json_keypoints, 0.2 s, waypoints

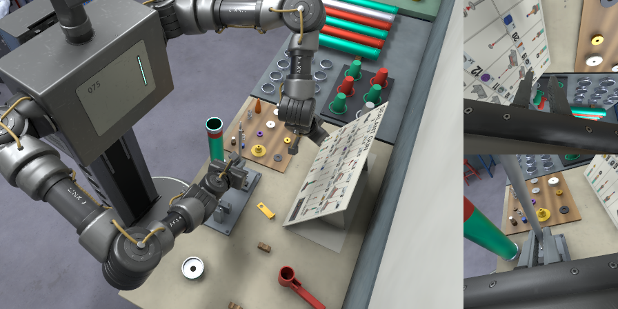R 378 167 136, -13 85 -51, 99 15 0, 9. L 531 383 156, 13 51 -85, -97 25 0, 25. Base. Camera 763 -368 1109, -36 46 -82, 81 59 -2
{"right": {"points": [394.1, 64.6, 197.4, 363.9, 164.6, 136.4, 392.9, 169.0, 136.4]}, "left": {"points": [515.8, 321.6, 257.5, 509.9, 388.7, 155.8, 553.1, 377.8, 155.8]}, "base": [0.0, 0.0, 0.000]}

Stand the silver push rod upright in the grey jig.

{"right": {"points": [394.3, 62.1, 195.9, 368.7, 163.4, 136.1, 388.5, 166.5, 136.2]}, "left": {"points": [516.0, 322.0, 257.3, 510.0, 389.2, 155.5, 553.2, 378.3, 155.5]}}
